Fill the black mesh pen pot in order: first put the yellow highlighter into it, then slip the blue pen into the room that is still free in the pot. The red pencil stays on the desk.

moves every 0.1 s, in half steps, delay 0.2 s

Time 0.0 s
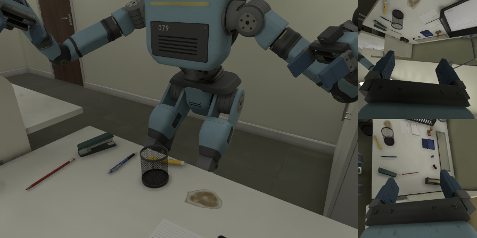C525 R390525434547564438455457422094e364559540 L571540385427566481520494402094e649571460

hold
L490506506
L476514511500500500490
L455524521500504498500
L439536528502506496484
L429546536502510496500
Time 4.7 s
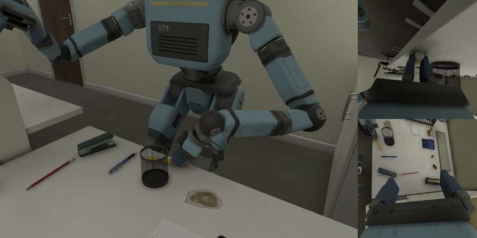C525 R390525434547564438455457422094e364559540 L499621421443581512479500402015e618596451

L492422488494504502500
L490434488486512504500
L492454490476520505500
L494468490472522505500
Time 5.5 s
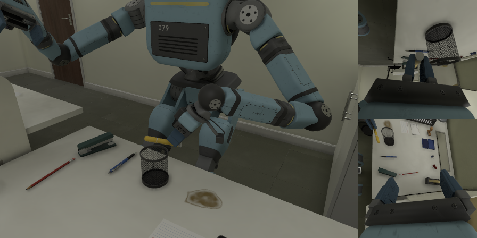C525 R390525434547564438455457422094e364559540 L496600417441581503461475411015e616589441

L492474490470522501500
L492476488472522499500
L492476488472522497500
L492476488470522495500
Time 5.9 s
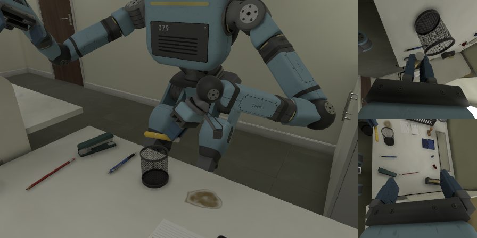C525 R390525434547564438455457422094e364559540 L494594414440580494447456427015e615586437

L492476488470522495500
L492476486470522495500
L490478486470522493500
L490478486472522491500
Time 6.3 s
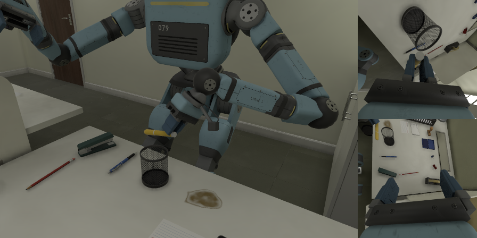C525 R390525434547564438455457422094e364559540 L493589411442580486435444449015e614582432

L490478486472522491500
L491478484472522491500
L491478484472522489500
L491478484472522489500
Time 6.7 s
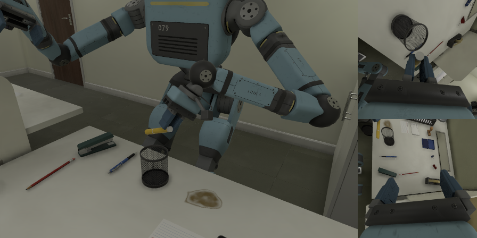C525 R390525434547564438455457422094e364559540 L491584408444580478425440474015e611578427

L489480484472522487500e487476474
L489480484472522485500
L489482484474522485500
L489482482474522485500
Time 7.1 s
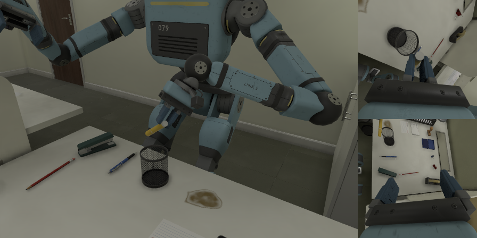C525 R390525434546564438455457422094e364559540 L488580404447580470417445500015e607573421

L489484480475520483500
L489484480475520483500
L487486482475522483500
L487488482477522481500
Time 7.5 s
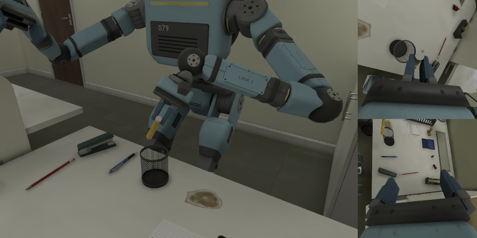C525 R390525434546564438455457422094e364559540 L486576400452579463413458524015e603569416

L487488478479520479500
L485490478481518481500
L485494478483516483500
L485498478486512488500
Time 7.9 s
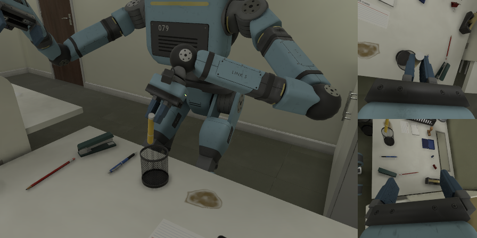C525 R390525434546564438455457422094e364559540 L483573396457579457413477544015e598565412

L485500480492508494500
L490500488
hold
hold
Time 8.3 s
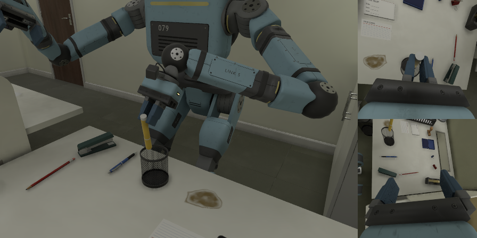C525 R390525434547564438455457422094e364559540 L479573391459578453416487552015e595564411

L500518502500502498500
L500538504498504498500e508506506
L502556510e514514510
L503568518498502500500e515522516
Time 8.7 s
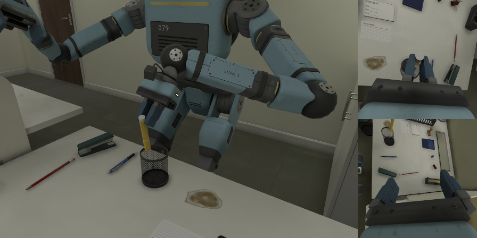C525 R390525434547564438455457422094e364559540 L479575391459579454416488553015e595565411

L505574524
L505568522
L503558518
L502544514
